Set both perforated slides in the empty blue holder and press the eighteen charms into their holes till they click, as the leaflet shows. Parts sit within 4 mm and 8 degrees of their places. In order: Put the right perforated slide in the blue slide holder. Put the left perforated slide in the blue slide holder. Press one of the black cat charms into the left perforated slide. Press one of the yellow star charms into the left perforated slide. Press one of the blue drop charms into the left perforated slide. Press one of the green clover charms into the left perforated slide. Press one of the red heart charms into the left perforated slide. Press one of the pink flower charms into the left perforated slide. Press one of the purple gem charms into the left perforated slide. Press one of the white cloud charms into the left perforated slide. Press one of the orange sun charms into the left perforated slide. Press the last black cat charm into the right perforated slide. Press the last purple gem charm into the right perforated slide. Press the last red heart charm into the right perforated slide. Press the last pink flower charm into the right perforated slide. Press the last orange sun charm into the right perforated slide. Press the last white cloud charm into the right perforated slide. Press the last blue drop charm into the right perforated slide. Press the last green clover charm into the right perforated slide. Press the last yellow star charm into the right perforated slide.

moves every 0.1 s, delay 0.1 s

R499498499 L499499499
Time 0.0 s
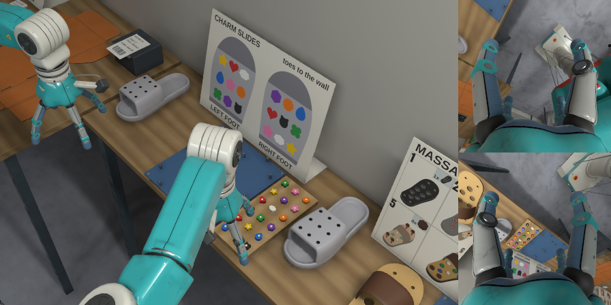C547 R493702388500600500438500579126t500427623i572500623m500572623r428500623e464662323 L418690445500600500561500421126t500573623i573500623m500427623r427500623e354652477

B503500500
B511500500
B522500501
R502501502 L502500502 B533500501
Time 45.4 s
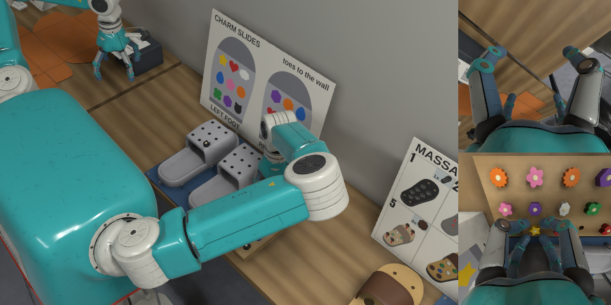C547 R525764463500600500400500506026t500480623i520500623m500519623r480500623e535682397 L422732545500600500566500425108t500561623i561500623m500439623r439500623e350676554

Rt500504500i495500500m500496500r504500500
hold
Rt500504500i494500500m500495500r504500500
Rt500504500i494500499m500495500r505500500
Rt500504500i494500499m500495500
Rt500504500i499500499m500500499r505500500
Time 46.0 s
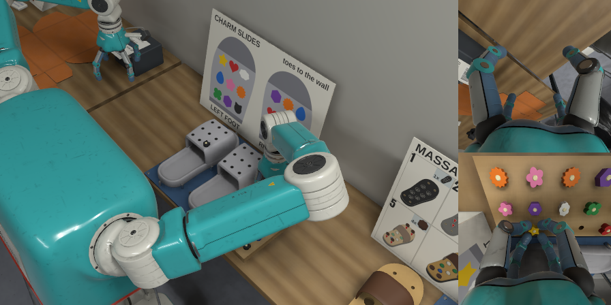C547 R525764463500600500400500506016t500485623i515500624m500515624r485500623e535682397 L422732545500600500566500425108t500561623i561500623m500439623r439500623e350676554

Rt500501499i496500498m500497498r502500499
Rt500504497i491500495m500491495r507500496
Ri490500496m500490496
Ri491500496m500491497
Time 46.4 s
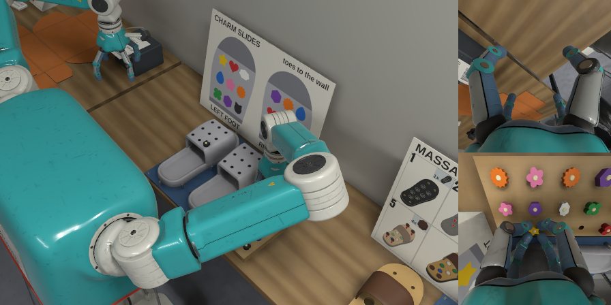C547 R525764463500600500400500506015t500486623i514500623m500515623r486500623e535682397 L422732545500600500566500425108t500561623i561500623m500439623r439500623e350676554

R500496499m500492497
R500490499
R499479500
R499467500
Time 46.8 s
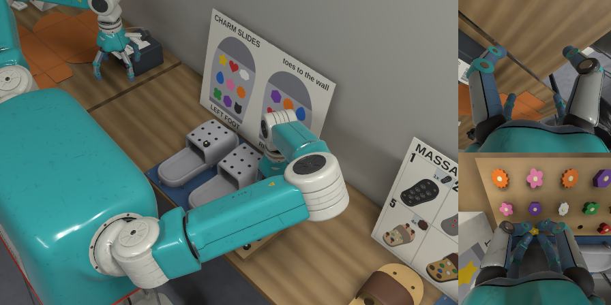C547 R525761463500600500400500506015t500486622i514500623m500515623r486500623e535680396 L422732545500600500566500425108t500561623i561500623m500439623r439500623e350676554

R496461505e493479499
R489460513
R480468524
R473483534
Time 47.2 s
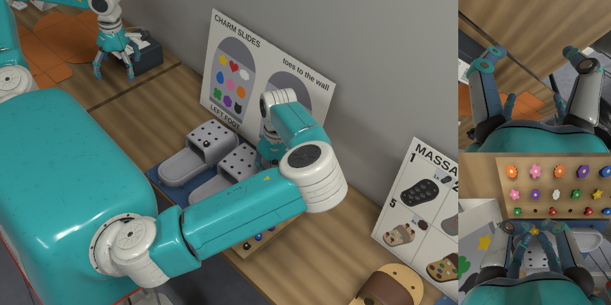C547 R522745467500600500400500506015t500486622i514500623m500515623r486500623e531672400 L422732545500600500566500425108t500561623i561500623m500439623r439500623e350676554

R470494539
R468498540
R467499540
R468499540
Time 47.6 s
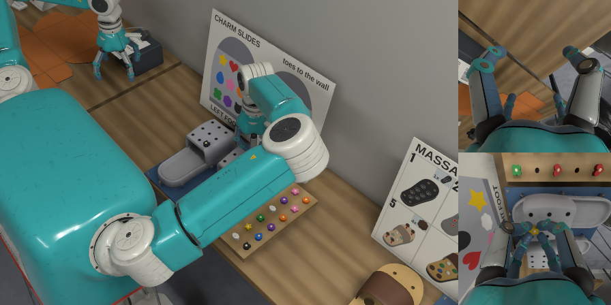C547 R508743484500600500400500506015t500486622i514500623m500515623r486500623e523673417 L422732545500600500566500425108t500561623i561500623m500439623r439500623e350676554

R468499540
R468499540
R469498538
R472498535
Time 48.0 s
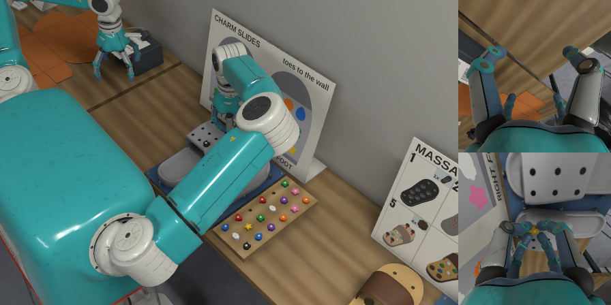C547 R494743501500600500400500506015t500487622i514500623m500515623r486500623e510677434 L422732545500600500566500425108t500561623i561500623m500439623r439500623e350676554

R479501526
R487505514
R495505505
R499503502
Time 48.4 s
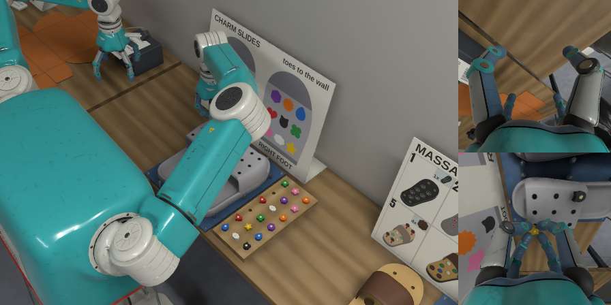C547 R486745511500600500400500506015t500487622i514500623m500515623r486500623e503681441 L422732545500600500566500425108t500561623i561500623m500439623r439500623e350676554

hold
hold
hold
hold
Rt500503499i492501496m501491496r506501497
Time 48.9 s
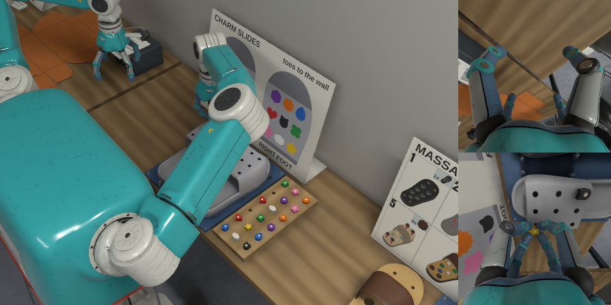C547 R486746511500600500400500506015t500487622i514500623m500515623r486500623e502681441 L422732545500600500566500425108t500561623i561500623m500439623r439500623e350676554

R499499499
R498499498
R497500498
R498501499
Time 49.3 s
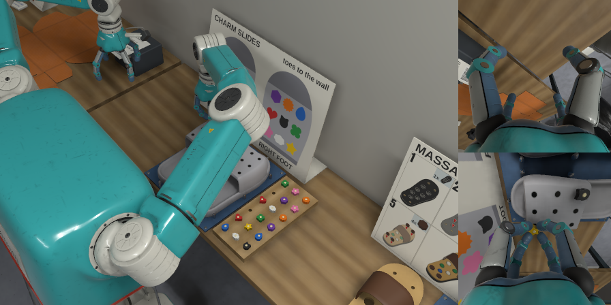C547 R486746511500600500400500506015t500486623i514500623m500515623r486500623e503681441 L422732545500600500566500425108t500561623i561500623m500439623r439500623e350676554

R499502500
R499504500
R499505499
R499503499
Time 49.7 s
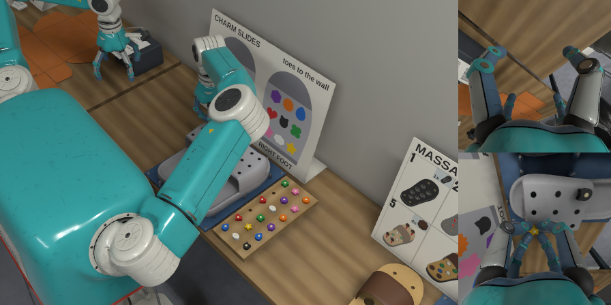C547 R485748511500600500400500506015t500486623i514500623m500515623r486500623e503682441 L422732545500600500566500425108t500561623i561500623m500439623r439500623e350676554

hold
hold
R500499499
hold
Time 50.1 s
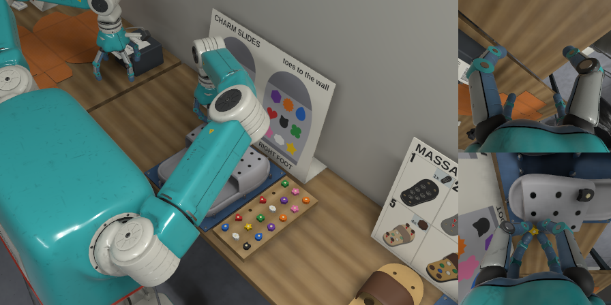C547 R486748511500600500400500506015t500486623i514500623m500515623r486500623e503682441 L422732545500600500566500425108t500561623i561500623m500439623r439500623e350676554

R500499499
R500499499
hold
R500499499
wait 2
R500504499t500507497i487501494m501486493r511501495
